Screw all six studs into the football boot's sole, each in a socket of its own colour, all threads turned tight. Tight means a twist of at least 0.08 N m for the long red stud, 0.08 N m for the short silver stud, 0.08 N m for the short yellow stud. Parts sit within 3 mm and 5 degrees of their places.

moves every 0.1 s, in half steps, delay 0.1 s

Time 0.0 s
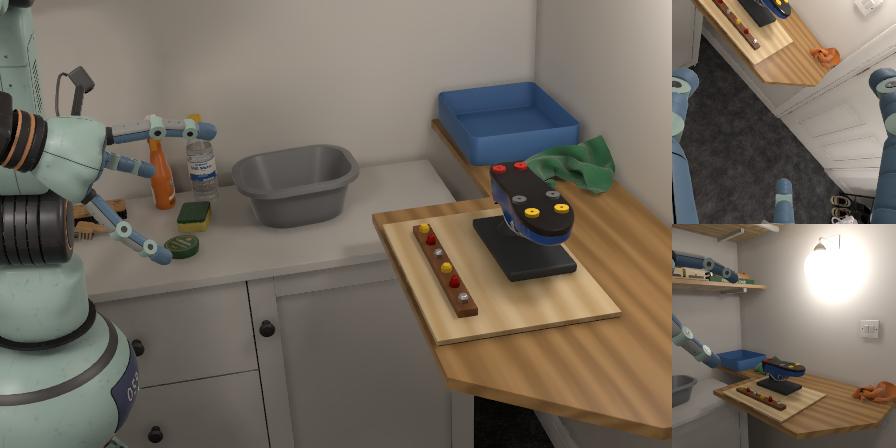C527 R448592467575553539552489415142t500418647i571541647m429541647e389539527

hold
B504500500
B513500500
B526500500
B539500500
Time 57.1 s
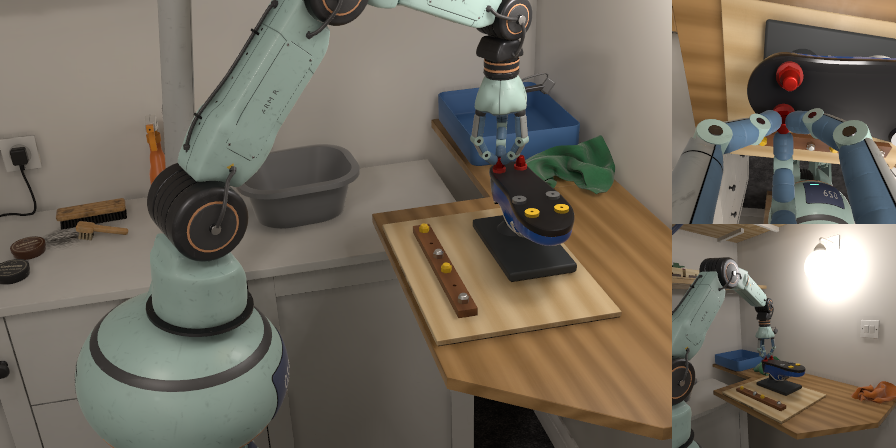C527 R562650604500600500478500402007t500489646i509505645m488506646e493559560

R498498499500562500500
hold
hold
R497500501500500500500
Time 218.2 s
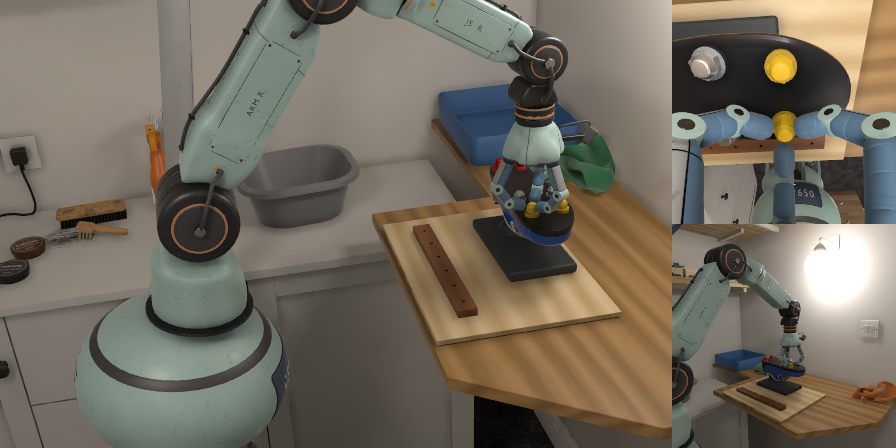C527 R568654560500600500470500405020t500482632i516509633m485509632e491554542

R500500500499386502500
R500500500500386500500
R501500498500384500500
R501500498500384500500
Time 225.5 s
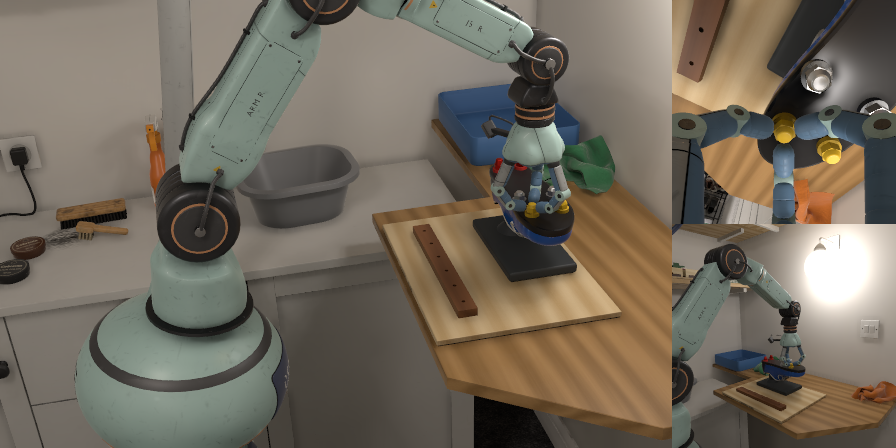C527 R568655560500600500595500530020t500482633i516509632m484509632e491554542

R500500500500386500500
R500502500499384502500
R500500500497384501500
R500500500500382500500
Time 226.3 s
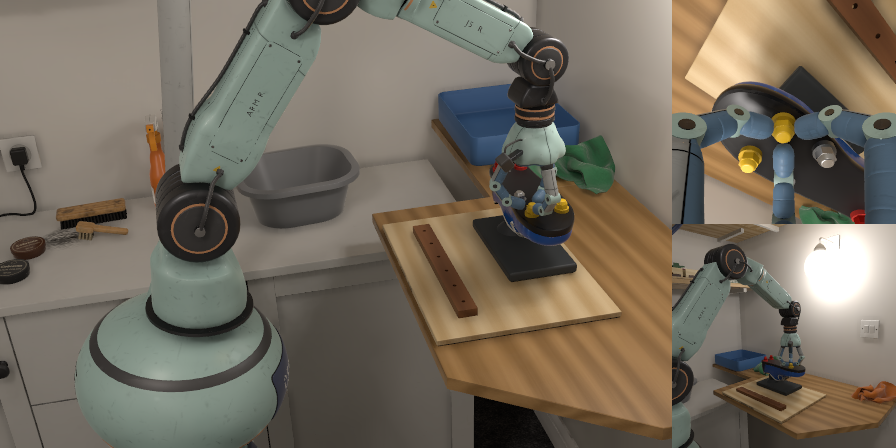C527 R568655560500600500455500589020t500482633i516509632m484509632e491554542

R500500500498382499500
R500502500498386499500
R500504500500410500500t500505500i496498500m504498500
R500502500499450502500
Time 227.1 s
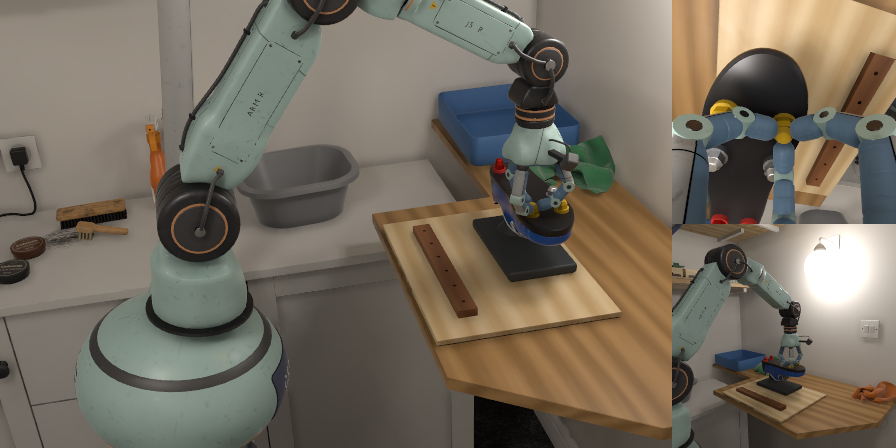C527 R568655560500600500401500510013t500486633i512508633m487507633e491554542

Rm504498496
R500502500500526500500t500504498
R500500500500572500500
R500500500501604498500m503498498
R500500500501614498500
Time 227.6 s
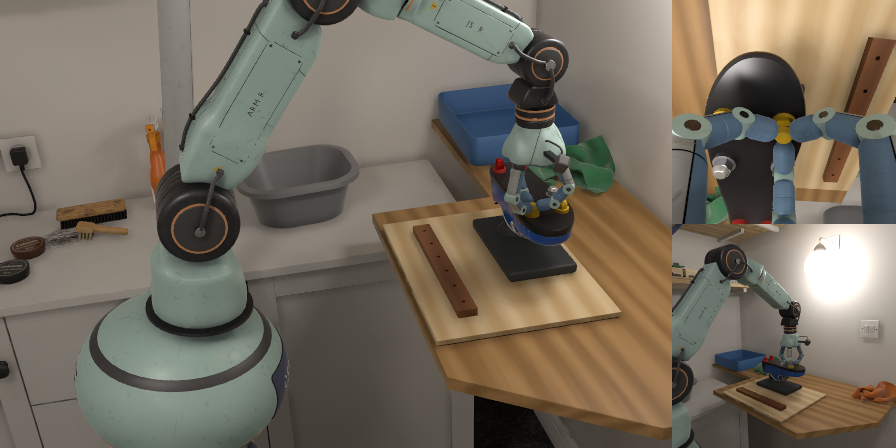C527 R568655560500600500406500535011t500486632i512507631m488507632e491554542

R500500500500616500500i497498498m503497498
R500502500502616501500
R500502500500614500500
R498502499500614500500
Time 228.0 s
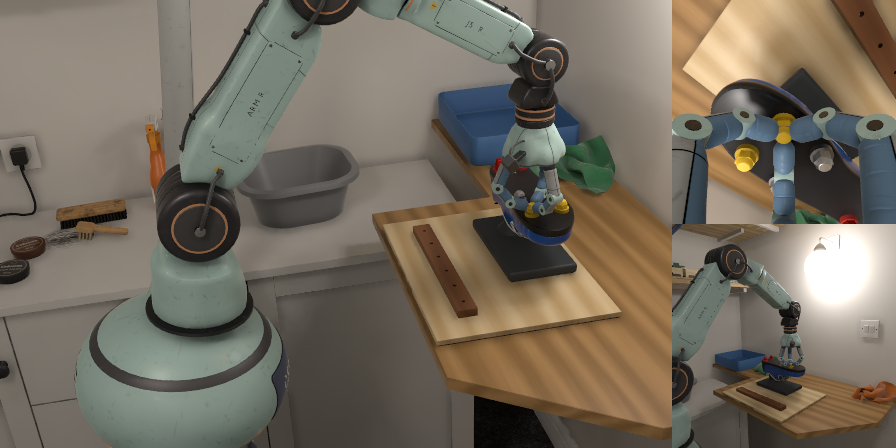C527 R568655560500600500457500590011t500486632i512507631m488507632e491554542

R500502500501614498500
R500502500501616498500
R498502499502616501500
R500502500502618501500
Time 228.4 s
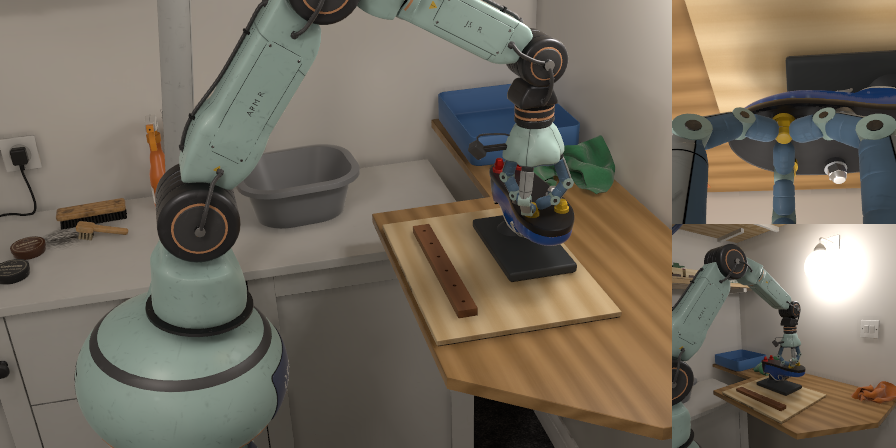C527 R568655560500600500540500592011t500486632i512507631m488507632e491554542

R500502500500616500500
R500502500500616500500
R500502500500614500500
R500502500501616498500
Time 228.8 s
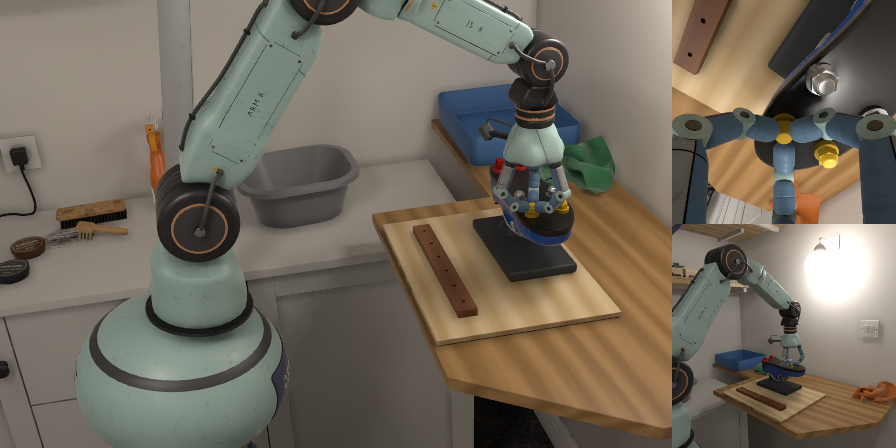C527 R568655560500600500599500516011t500486632i512507631m488507632e491555542

R498502499501616498500
R498502499501614498500
R500502500500614500500
R500502500502614501500
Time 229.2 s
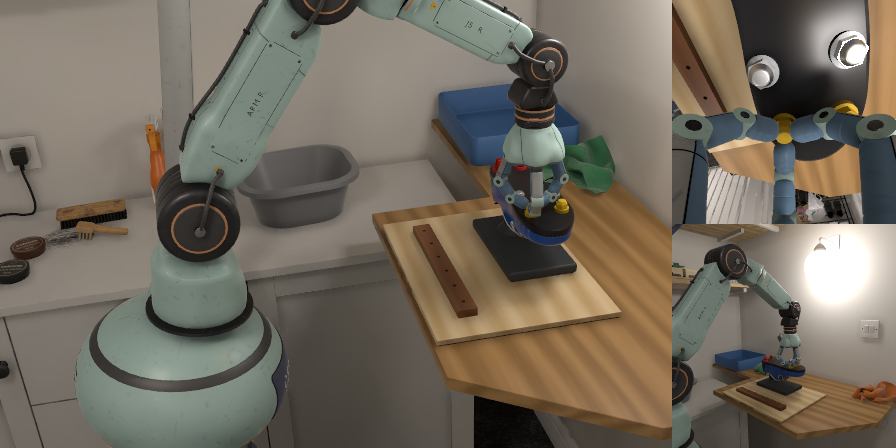C527 R568655560500600500576500435011t500487632i512507631m488507632e491554542

R500502500503616499500
R500502500501616498500
R500502500500614500500
R500502500500614500500
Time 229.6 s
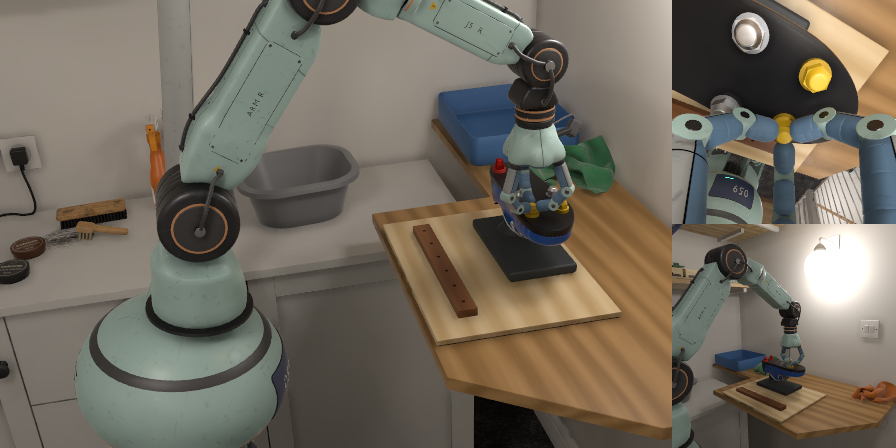C527 R568655560500600500499500400011t500486632i512507631m488507632e491554542

R500500500500592500500t500501500i498499499m502498499
R498500499500550500500t500501500i500500501m501500500
R500498500500518500500t500498500i502501500m498501500
Rt500497500i503502500m497502500
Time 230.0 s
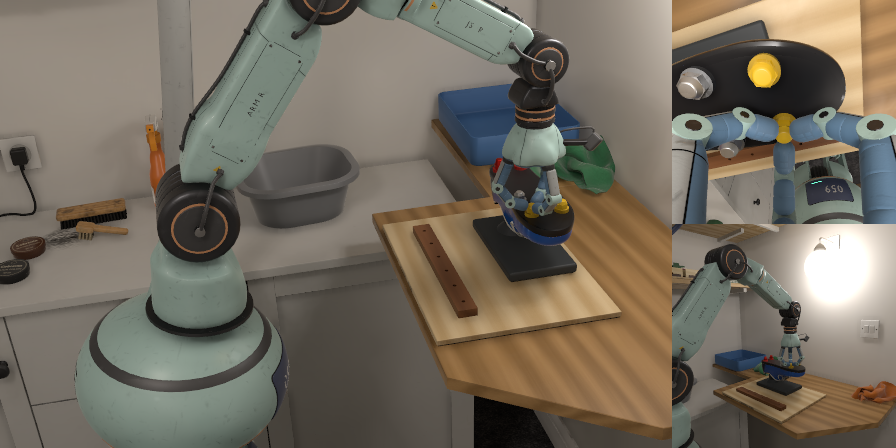C527 R568655560500600500441500420011t500486632i512507631m488507632e491554542

R500500500
Rt500497500
Rm498501500
R500500500500474500500i501500501m499500501
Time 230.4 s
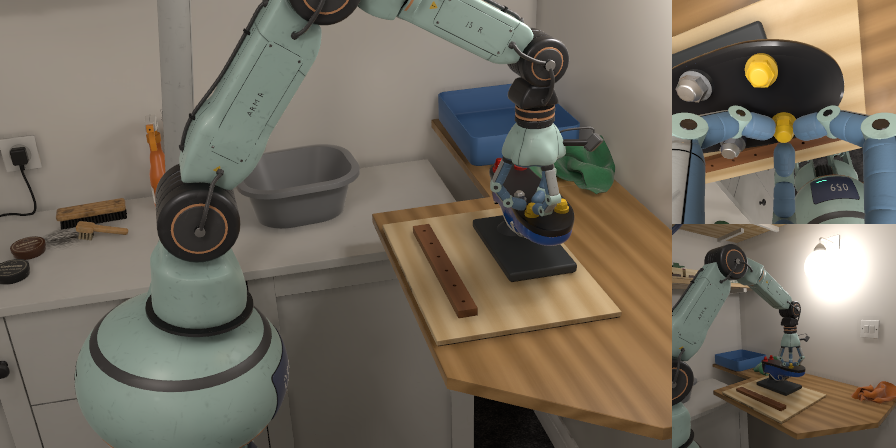C527 R568655560500600500437500422018t500483632i515509632m486509632e491554542

R500500500500428500500m499500501
R500500500500396500500
R500500500500386500500
R500500500500386500500
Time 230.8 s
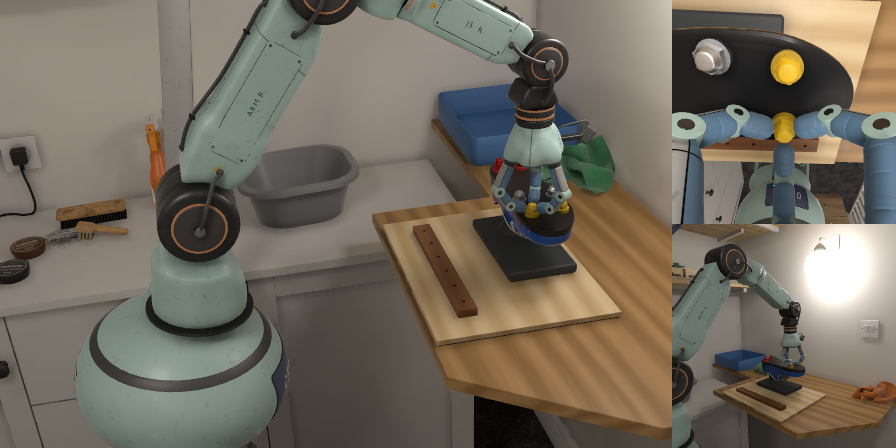C527 R568655560500600500479500402020t500482632i516509632m484509633e491554542

R500500500500386500500
R500500500500384500500
R500500500498382499500
R500500500498382499500
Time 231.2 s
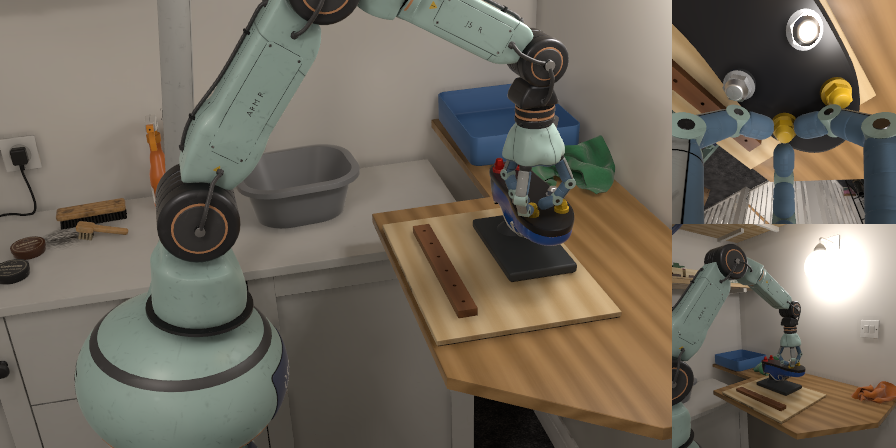C527 R568655560500600500552500415020t500482632i516509633m484509633e491554542

R500500500499386502500
R500500500499384502500
R500500500500386500500
R500500500500386500500
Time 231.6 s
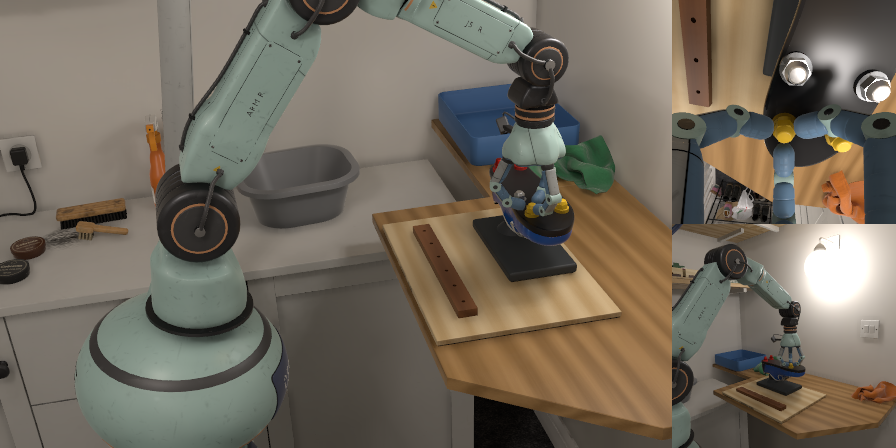C527 R568655560500600500600500497020t500482632i516509633m484509633e491554542

R500500500499384502500
R500500500497386501500
R500500500500384500500
R500500500500382500500
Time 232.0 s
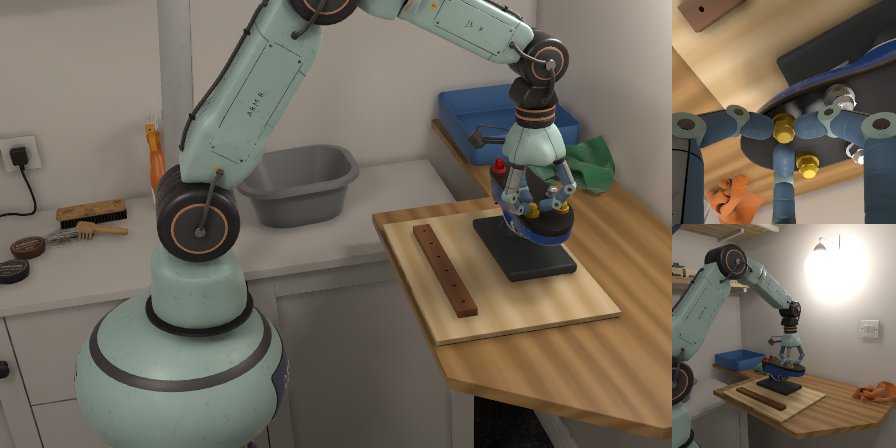C527 R568655560500600500575500566020t500482632i516509633m484509633e491554542

R500500500500386500500
R500500500500384500500
R500500500498384499500
R500500500498384499500
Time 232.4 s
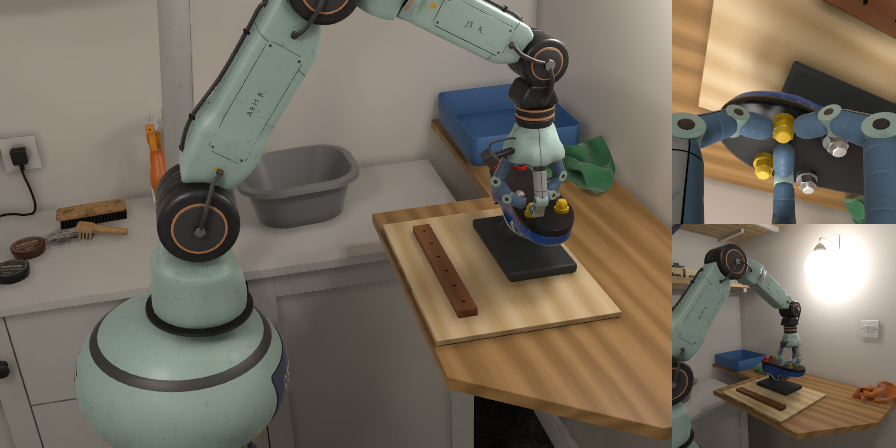C527 R568655560500600500497500600020t500482632i516509633m484509633e491554542

R500500500499386502500
R500502500499384502500
R500504500500382500500
R500504500500406500500t500505501i496498500m505498500
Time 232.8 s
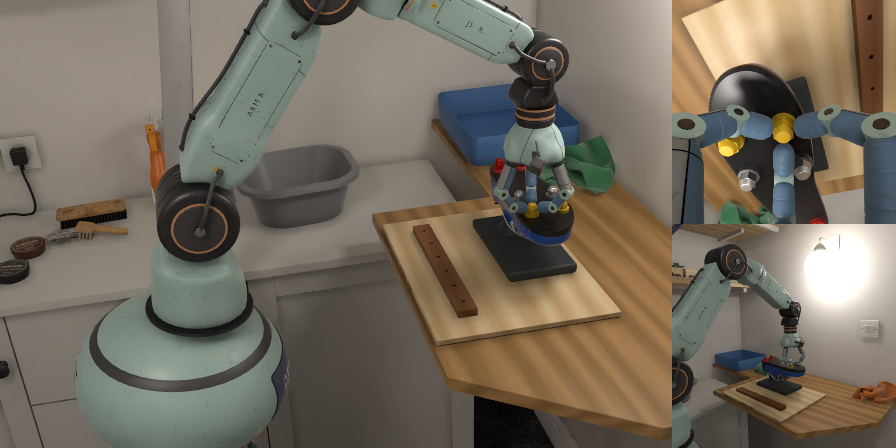C527 R568655560500600500415500553020t500482632i516509633m484509633e491554542

R498502499500450500500m505499500
R499500502500484500500i495498500m505498500
R500500500500496500500t500499500i495498500m500500499
Rt500502498i497499498m503498498
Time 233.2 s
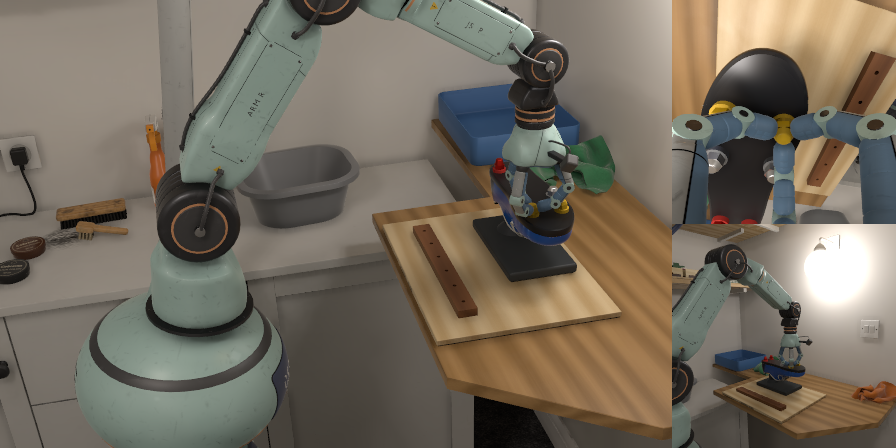C527 R568655560500600500401500511013t500485634i513507633m488507633e491554542

Rt500506496i494496495m507496495
Rt500507496i493496494m509495494
R500500500500524500500i494496495
R500500500500566500500
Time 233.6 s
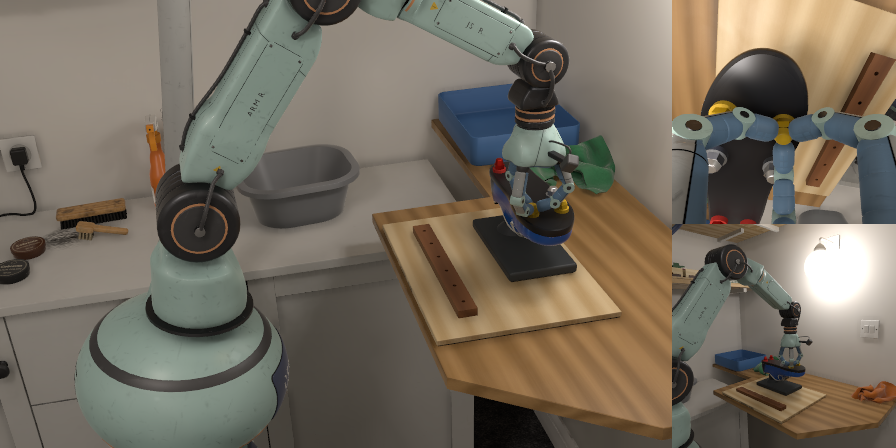C527 R568655559500600500401500513011t500486632i511507632m488507632e491554542

R499500502500594500500
R500500500501600498500t500506496i493495494m509495494
R500502500501604498500t500507495i491495493m510495493
R500502500500604500500m511494492
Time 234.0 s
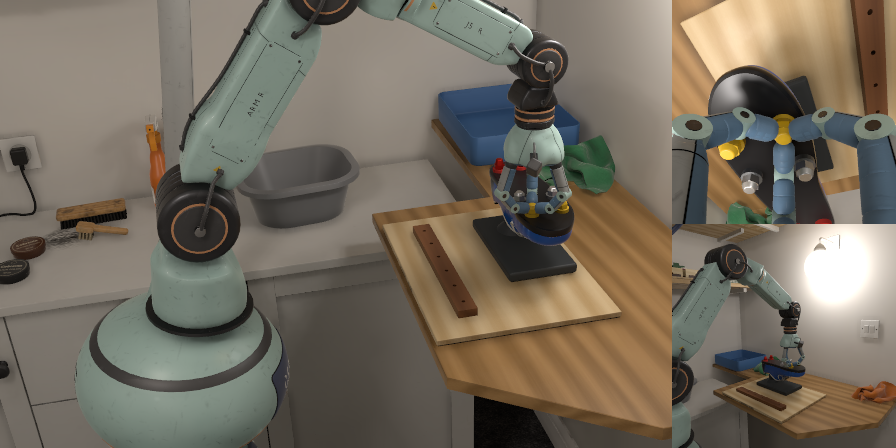C527 R568655560500600500431500573011t500486632i512507632m488507632e491554542

R500502500500604500500
R500502500500604500500i491494493
R500502500502602501500
R500502500502602501500
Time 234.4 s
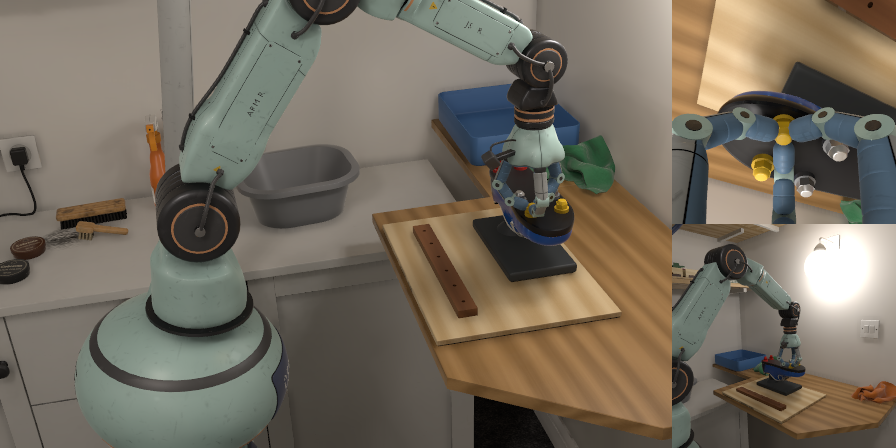C527 R568656560500600500503500600011t500486632i511507632m488507632e491554543

R500502500500602500500
R500502500500604500500
R500502500500604500500
R500502500501604498500
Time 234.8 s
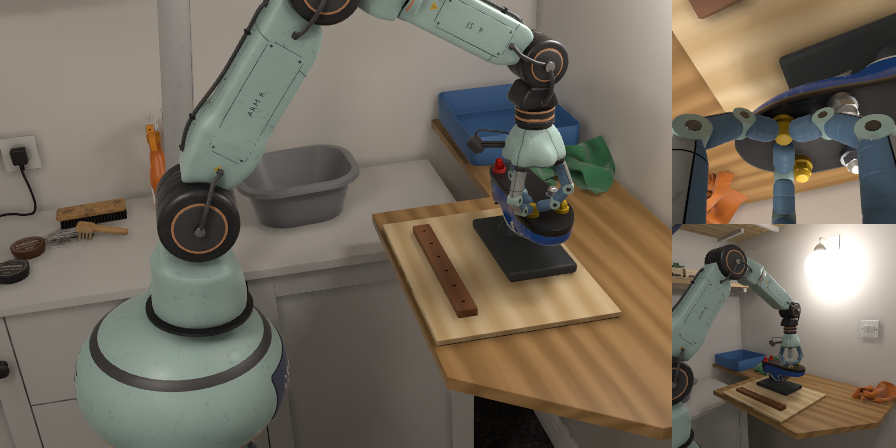C527 R568656560500600500565500576011t500486632i511507632m488507632e491555543

R498502499501604498500
R498502499502602501500
R500502500502604501500
R500502500500604500500
